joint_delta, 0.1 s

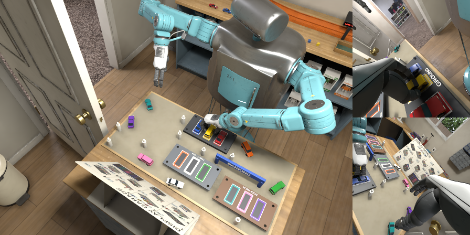R joints 128 76 -88 133 95 -76 35, 403 -250 1110, 0 0 -100, 90 44 0, 80, tips 15 0 124, 21 94 125, 4 94 125. L joints 123 24 -131 123 83 -17 15, 373 12 905, 0 0 -100, -10 99 0, 22, tips 16 -28 124, 21 -65 125, 4 -66 125. Torso joints 267. Base. Camera 1009 279 1910, -48 -35 -81, -62 79 2

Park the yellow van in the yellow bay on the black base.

R498501498501498502500501t500500500i500500500m500500500 L491509514500511485485485t501493498i500504499m500502499 T502 B500500500
